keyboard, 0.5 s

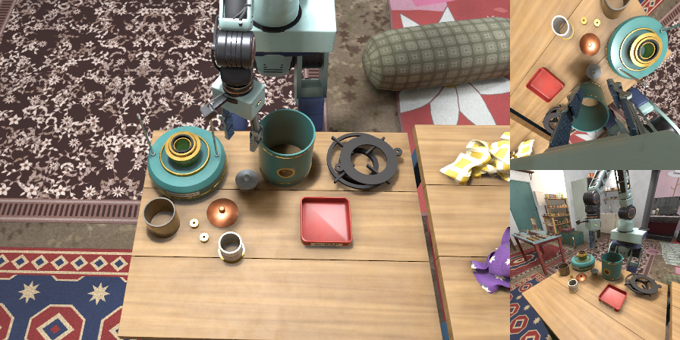R -54 896 631, -1 100 0, -86 -1 52, 57. Base. Camera 1134, -2 86 52, 100 3 0

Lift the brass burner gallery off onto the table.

> a69 r76 w25 z26
